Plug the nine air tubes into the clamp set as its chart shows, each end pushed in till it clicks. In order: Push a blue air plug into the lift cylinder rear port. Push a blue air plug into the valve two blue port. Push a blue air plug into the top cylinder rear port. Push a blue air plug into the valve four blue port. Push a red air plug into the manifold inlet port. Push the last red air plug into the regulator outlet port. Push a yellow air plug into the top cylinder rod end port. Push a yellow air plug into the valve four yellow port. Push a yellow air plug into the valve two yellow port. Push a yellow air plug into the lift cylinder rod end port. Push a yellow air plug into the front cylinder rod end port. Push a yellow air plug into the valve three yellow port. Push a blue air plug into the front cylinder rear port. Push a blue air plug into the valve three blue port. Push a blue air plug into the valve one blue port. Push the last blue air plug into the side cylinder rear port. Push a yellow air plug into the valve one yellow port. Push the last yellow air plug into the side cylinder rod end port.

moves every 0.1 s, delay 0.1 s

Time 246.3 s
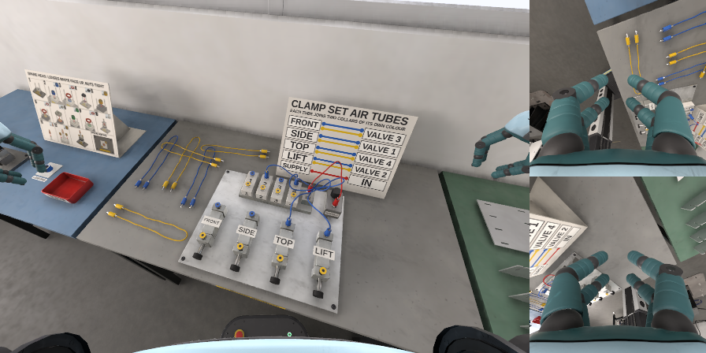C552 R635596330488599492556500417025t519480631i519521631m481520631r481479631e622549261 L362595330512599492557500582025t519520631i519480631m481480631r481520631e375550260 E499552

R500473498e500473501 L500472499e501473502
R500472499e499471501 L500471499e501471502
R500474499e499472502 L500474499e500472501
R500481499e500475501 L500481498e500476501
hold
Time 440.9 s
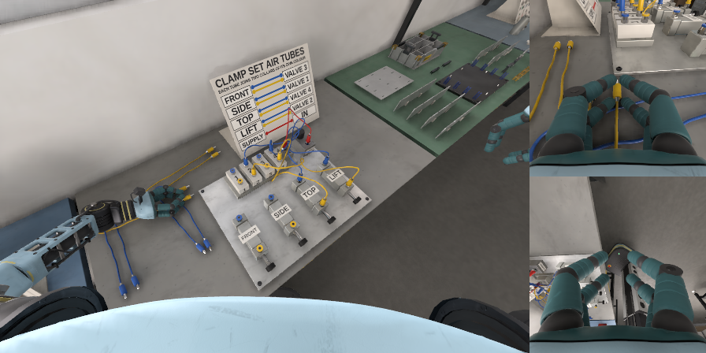C558 R639596326488599492553500415025t519480631i519521631m481520631r481479631e623549257 L428661331582536544548500412001t519509631i519492631m481489631r481512631e384594247 E502557

Lt500495500i500506500m500505500r500495500
Lt500495500i500506499m500505500r500494500
Lt500494500i500506499m500505500r500499500
L500499500t500494499m500506500
L500494500m500507499
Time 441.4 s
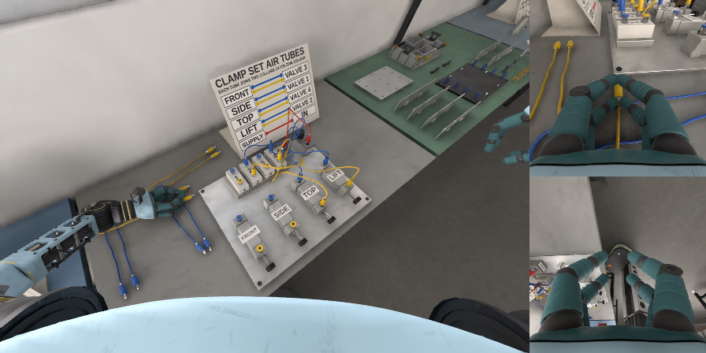C558 R639596326488599492553500415025t519480631i519521631m481520631r481479631e623549258 L428661331582536544548500412000t519505633i519493633m481494632r481512632e384594247 E502557

L500487500t500493497i500510496m500506497r500492497
L500479499t500489495i500517492m500511494r500485494e492489493
R500499498 L500478498t500485492i500523488m500517490r500478490
L500484498t500483491i500526485m500521488r500475488
L500492499t500484491r500476488
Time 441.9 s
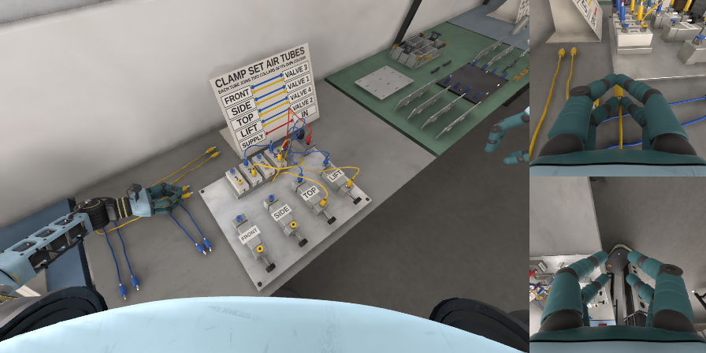C558 R639596325488599492553500415025t519480631i519521631m481520631r481479631e623549257 L428654331582536545548500412000t519504632i519493633m481495632r481511632e381590244 E502557

hold
hold
hold
hold
hold
hold
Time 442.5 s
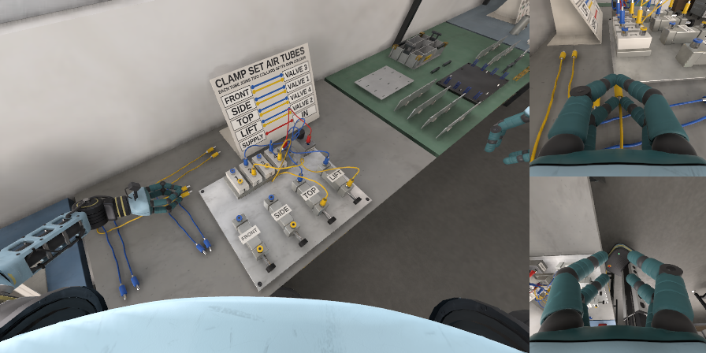C558 R639596325488599492553500415025t519480631i519521631m481520631r481479631e623549257 L428654331582536545548500412000t519503632i519493633m481495632r481511632e381589244 E502557

hold
hold
hold
hold
hold
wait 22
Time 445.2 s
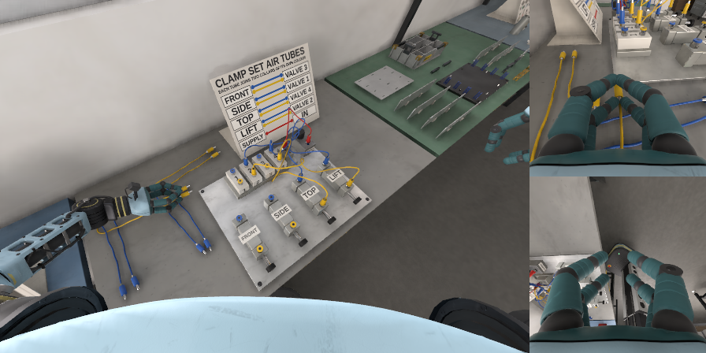C558 R639596325488599492553500415025t519480631i519521631m481520631r481479631e623549257 L428654331582536545548500412000t519503632i519493633m481495632r481511632e381589244 E502557

hold
hold
hold
hold
hold
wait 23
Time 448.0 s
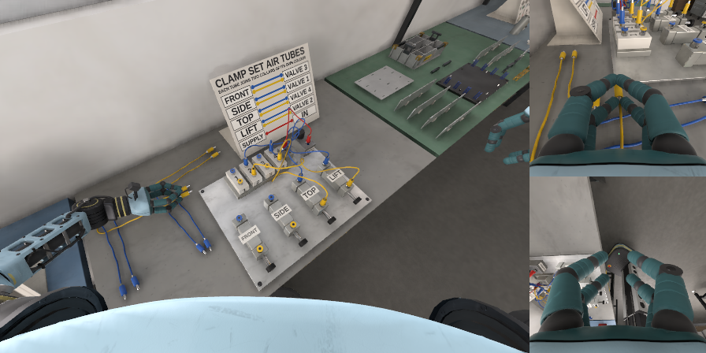C558 R639596325488599492553500415025t519480631i519521631m481520631r481479631e623549257 L428654331582536545548500412000t519503632i519493633m481495632r481511632e381589244 E502557

hold
hold
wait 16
L500489499
L500475499500501500500
L504452496499504501500
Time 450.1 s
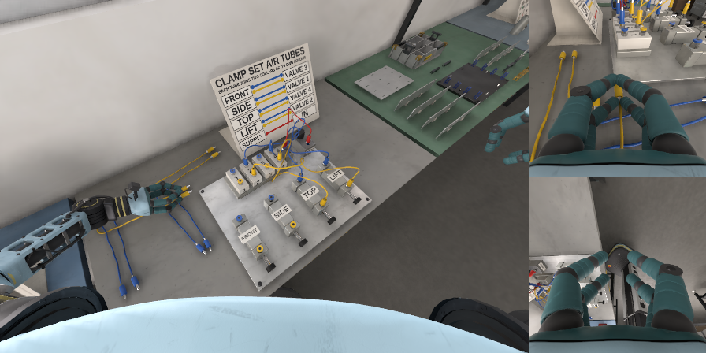C558 R639596325488599492553500415025t519480631i519521631m481520631r481479631e623549257 L428653331582536545548500412000t519503632i519493633m481495632r481511632e381589244 E502557

L510437493499509503500
L516442491498518505500
L517458491497524507500
L514475493497526508500
L511483494497526509500
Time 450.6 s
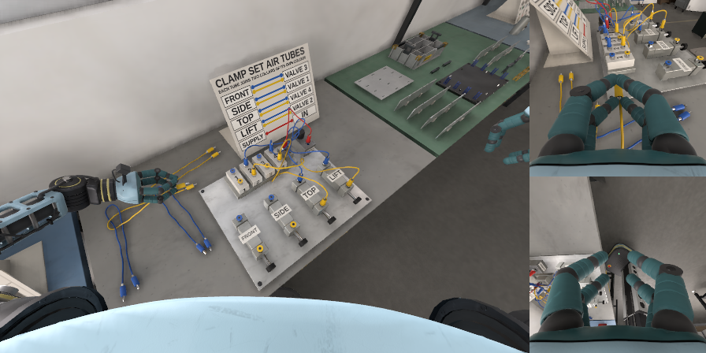C558 R639596325488599492553500415025t519480631i519521631m481520631r481479631e623549257 L433632329586543527530501405000t519503632i519493633m481495632r481511632e374572248 E502557

L511488494498526509500e506511522
L511489493499526509500e506505526
L512489493500526510500e506499531
L513489492501527510500e506494532
L515489490502530511500e509497535
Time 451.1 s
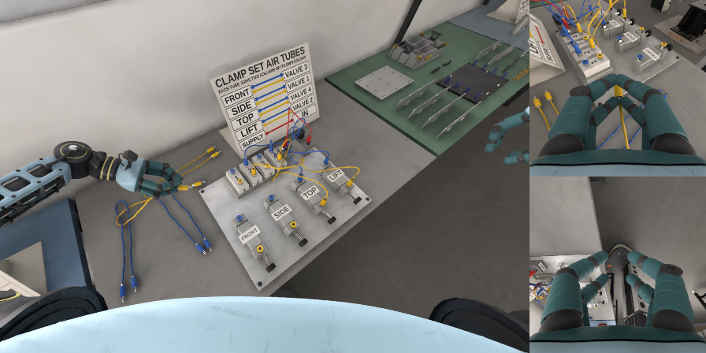C558 R639596325488599492553500415025t519480631i519521631m481520631r481479631e623549257 L437628326585553498497500400000t519503632i519493633m481495632r481511632e376573256 E502557

L518488488503533512500e512500536
L520487487504535513500
L522488486506536513500
L522489484507537512500
L523489483508537511500
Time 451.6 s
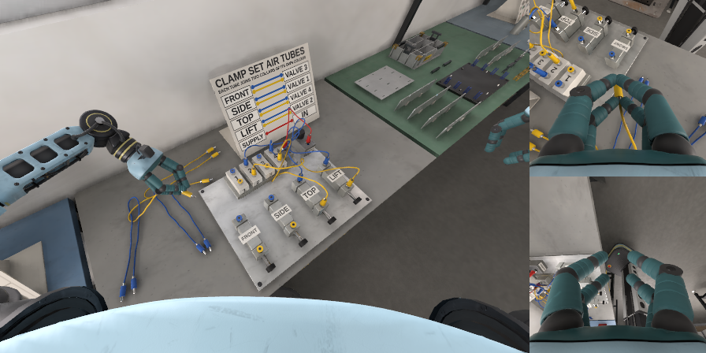C558 R639596325488599492553500415025t519480631i519521631m481520631r481479631e623549256 L444624320565567465452501412000t519503632i519493633m481495632r481511632e380573269 E502557

L523490482509537510500
L524491481510537509500
L524492481511537508500
L524492480512537507500e519498526
L523493480513536505500e518492525
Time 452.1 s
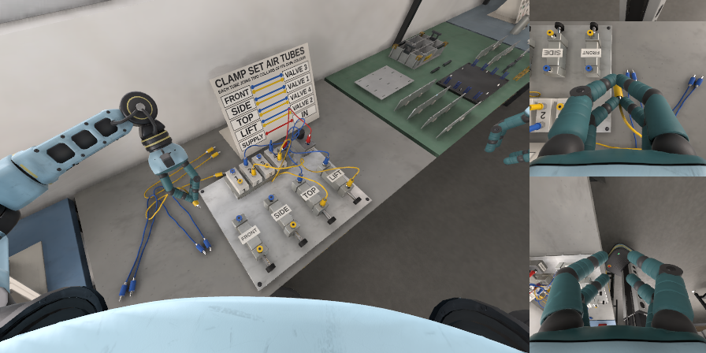C558 R639596325488599492553500415025t519480631i519521631m481520631r481479631e623549256 L453620312531580449414501449000t519503632i519493633m481495632r481511632e388575280 E502557

L523494479513536504500e516485525
L522495479513536502500e516485523
L522495479513537501500e517484523
L521496480513537500500e517488520
L520496481513536498500e518492517
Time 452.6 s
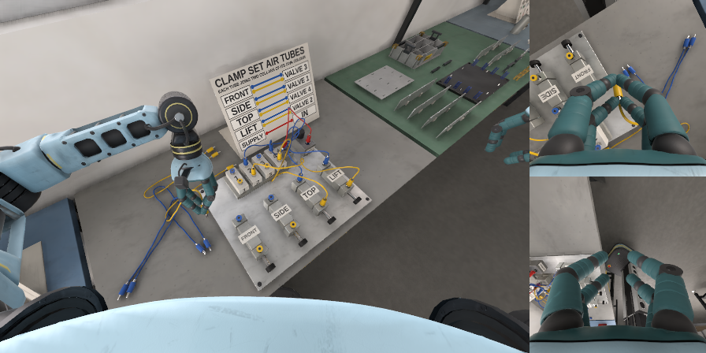C558 R639596325488599492553500415025t519480631i519521631m481520631r481479631e623549256 L462618304501591458400500499000t519503632i519493633m481495632r481511632e395570290 E502557

L520497482513536497500e517495515
L520498483513536495500e517497513
L520499486512537494500e514501511
L520499490511536492500e514501509
L520500494510536491500
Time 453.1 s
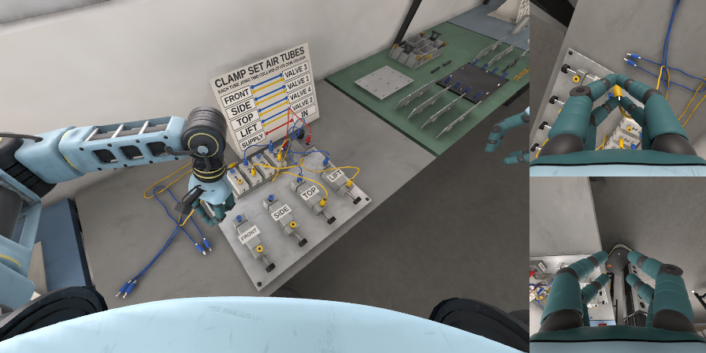C558 R639596325488599492553500415025t519480631i519521631m481520631r481479631e622549256 L470617298488597479413500550000t519503632i519493633m481495632r481510632e401568296 E502557

L520500497510536490500
L521501500509536489500
L520501503508536489500
L520502504506537488500
L519502504505537487500
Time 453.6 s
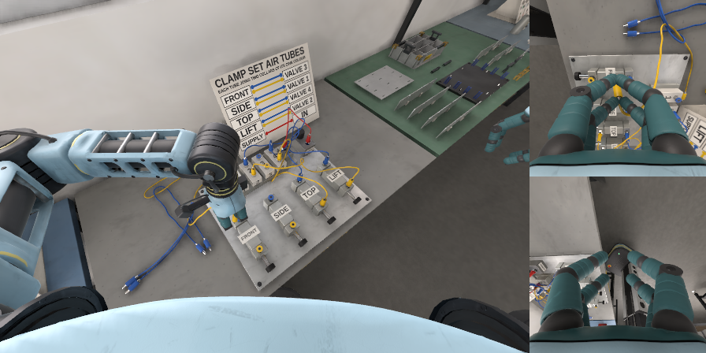C558 R639596325488599492553500415025t519480631i519521631m481520631r481479631e622549256 L480618298497600498455500589000t519503632i519493633m481495632r481510632e405569298 E502557

L517503503504537486500
L515503501503536486500
L512504498501536485500
L510504493500536486500
L508506489498536486500
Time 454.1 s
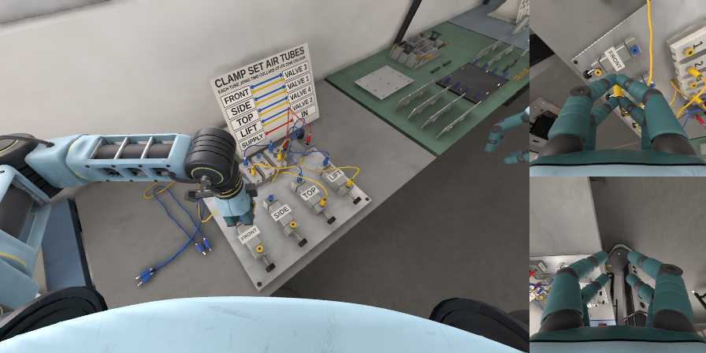C558 R639596325488599492553500415025t519480631i519521631m481520631r481479631e622549256 L487619299514599499501501600000t519503632i519493633m481495632r481510632e403570297 E502557

L507507484497535486500
L506513479497530489500
L505519475497522491500
L503524477498513495500
L501525484
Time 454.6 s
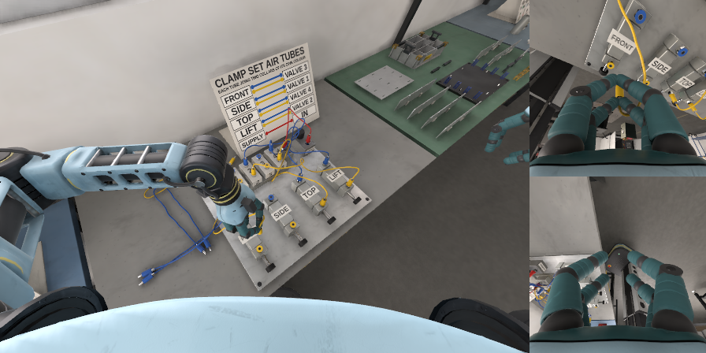C558 R639596325488599492553500415025t519480631i519521631m481520631r481479631e623549256 L491624292528595485546500589000t519503632i519493633m481495631r481509632e399574293 E502557

L499518491500502499500
hold
hold
hold
hold
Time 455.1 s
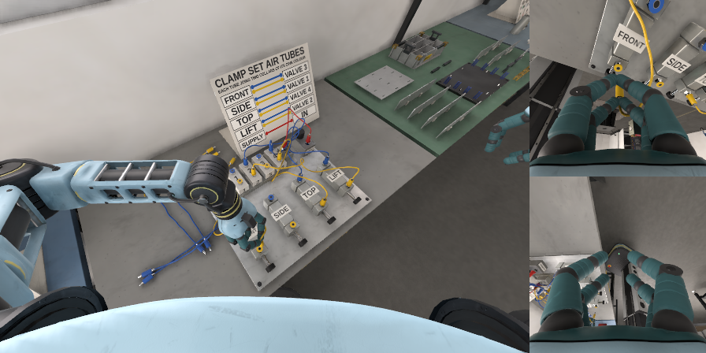C558 R639596325488599492553500415025t519480631i519521631m481520631r481479631e622549257 L491630288529594483551500586000t519503632i519493633m481495631r481509632e399577291 E502557

hold
hold
hold
hold
hold
hold
hold
L499500499
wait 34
L498508499502500503500
L497516498504500506500
L497519498504500506500
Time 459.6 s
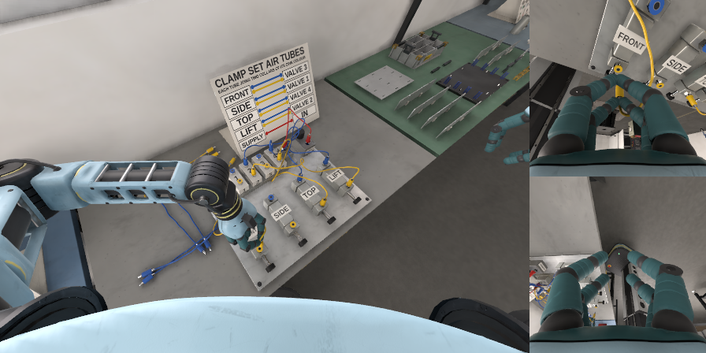C558 R639596325488599492553500415025t519480631i519521631m481520631r481479631e623549257 L491633288527595484550500586000t519503632i519493633m481496631r481509632e400578291 E502557

L498517498
L498513499501500502500
L498511499t500488494i500521489m500515492r500484492
L499509499t500492496i500515493m500509495r500490495
L499508499m500510495r500489495
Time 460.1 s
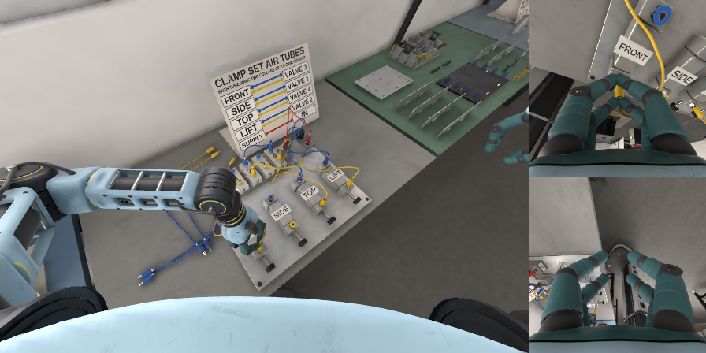C558 R639596325488599492553500415025t519480631i519521631m481520631r481479631e622549257 L490638288523596486551500586000t519504632i519493633m481495631r481509632e401580292 E502557

Lt500490496i500517492m500511495r500488495
L499503499t500489495i500518491m500513494r500486494
Lt500491496i500515493m500509496r500490496
hold
hold
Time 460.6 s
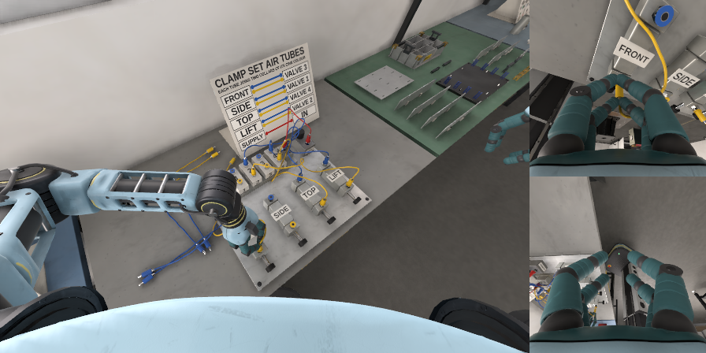C558 R639596325488599492553500415025t519480631i519521631m481520631r481479631e622549257 L491640288523596486551500586000t519504632i519493633m481495631r481509631e401580291 E502557

hold
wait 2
L499506498
L499511498
L499516498
L498517499
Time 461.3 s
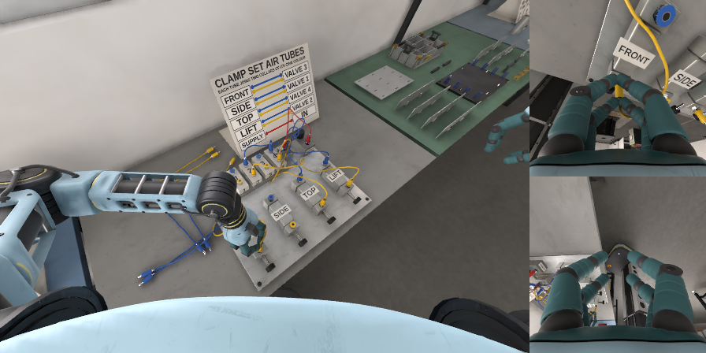C558 R639596325488599492553500415025t519480631i519521631m481520631r481479631e622549257 L491641288524596486551500586000t519504632i519493633m481495631r481509631e402581291 E502557

L498515499
L498511499
L498506499
L498500499i500514493
L498499499t500496497i500509495m500504498r500494498
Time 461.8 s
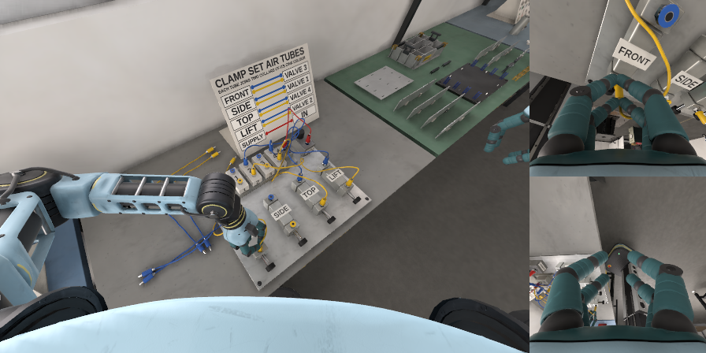C558 R639596326488599492553500415025t519480631i519521631m481520631r481479631e622549257 L491642288525596486551499586000t519504632i519493633m481495631r481509631e401582291 E502557

Lt500506499i500498497m500495500r500502500
Lt500512499i500491498m500489500r500507500
Lt500511499i500490498m500488500r500508500
Lt500508500r500508501
Lm500495500r500504500
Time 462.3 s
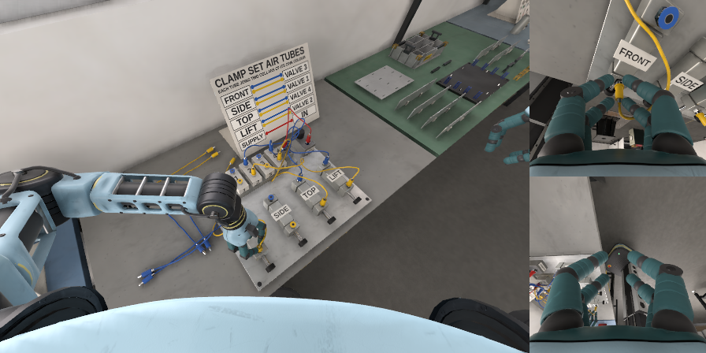C558 R639596325488599492553500415025t519480631i519521631m481520631r481479631e622549257 L490642288523596486551500586013t519515631i519486631m481486631r481515631e402582291 E502557

Li500498500r500501500
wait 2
L498494499t500502500i500498500m500498500r500502500
L497488500
L496477501
L495470502t500506500i500494500m500495500r500505500
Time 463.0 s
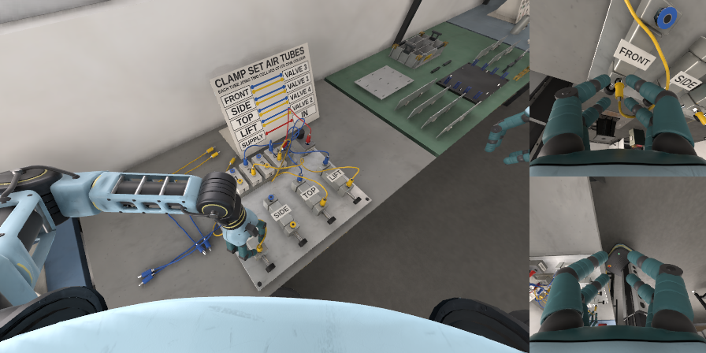C558 R639596325488599492553500415025t519480631i519521631m481520631r481479631e622549257 L490641288523596487551500586020t519518631i519482631m481481631r481518631e401581291 E502557

L494464503t500510500i500490500m500491500r500509500
L493463502
L494468502
L495476501
L496487500
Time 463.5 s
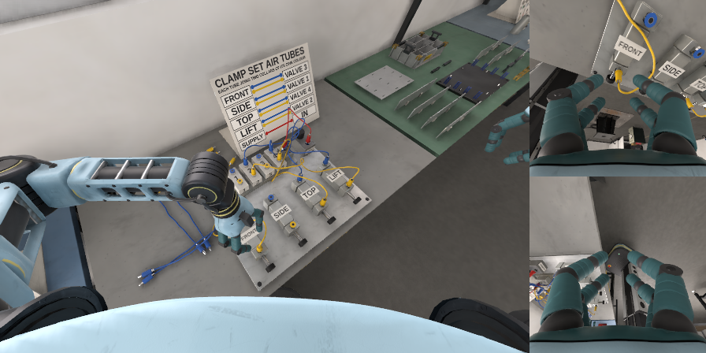C558 R639596325488599492553500415025t519480631i519521631m481520631r481479631e622549257 L488627289523596487551500586039t519528631i519473631m481473631r481527631e399575292 E502557

L498494499
hold
hold
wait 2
L500500500500501499500
L503499503501504497500
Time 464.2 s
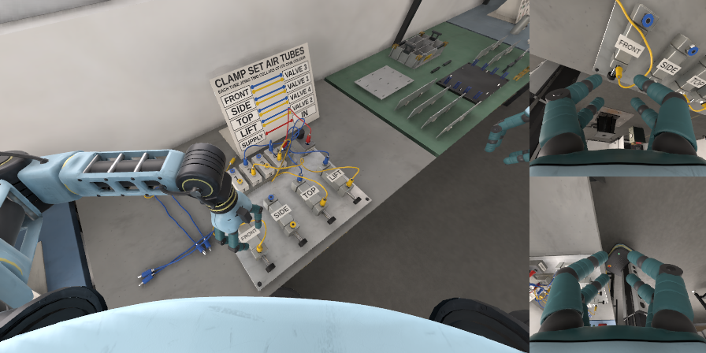C558 R639596325488599492553500415025t519480631i519521631m481520631r481479631e622549257 L488624289523596486551500586041t519528631i519472631m481472631r481528631e399574292 E502557

L507499509503508493500
L512498515506513489500e499506497
L515498522509517485500e499510494
L518497528512521482500e498514492
L519496535517524480500e499516491
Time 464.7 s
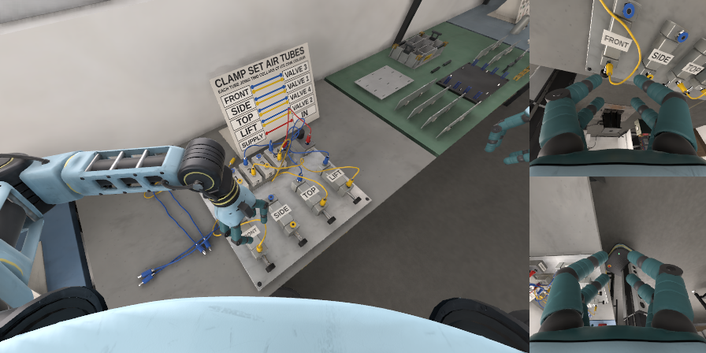C558 R639596325488599492553500415025t519480631i519521631m481520631r481479631e622549257 L492623295533594488563488577041t519529631i519472631m481472631r481528631e398576291 E502557

L519495542522527478500e499517490
L516494549528529478500e498518488
L511494556534529479500e498519486
L504495562539528481500e497520483
L496497566544526484500e497521482
